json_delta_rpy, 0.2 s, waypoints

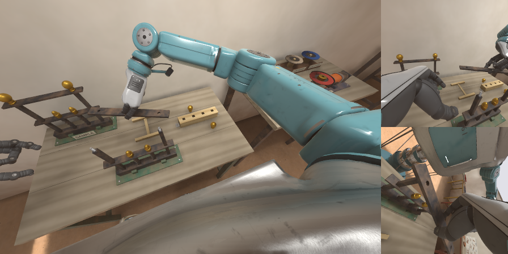R 460 74 297, 20 51 -84, -92 38 1, 13, tips 16 27 124, 15 65 125, 6 45 63. L 376 332 308, 0 -71 -70, -100 0 0, 37, tips 15 -11 124, 15 -83 126, 6 -44 74. Base. Head -21 57. Camera 125 -25 634, 51 -19 -84, -35 -94 0

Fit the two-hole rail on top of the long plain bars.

{"right": {"position": {"x": -29.5, "y": 7.8, "z": 15.0}, "rotation": {"roll": 0.0, "pitch": 0.0, "yaw": 8.5}, "grip": 0.00, "thumb": {"thumb_x": 1.2, "thumb_y": 23.9, "thumb_z": -7.8}, "index": {"index_x": 3.7, "index_y": -23.5, "index_z": -8.7}, "middle": {"middle_x": 0.0, "middle_y": 0.1, "middle_z": 0.0}}, "left": {"position": {"x": -0.6, "y": -0.1, "z": -0.5}, "rotation": {"roll": 0.0, "pitch": 0.1, "yaw": 0.0}, "thumb": {"thumb_x": -0.7, "thumb_y": -0.1, "thumb_z": 0.0}, "index": {"index_x": 0.1, "index_y": 0.1, "index_z": -0.4}, "middle": {"middle_x": 0.0, "middle_y": 0.3, "middle_z": -0.3}}, "base": {"forward": -0.2, "left": 0.1, "turn_left": 0.0}, "head": {"pan": 0.1, "tilt": 0.0}}
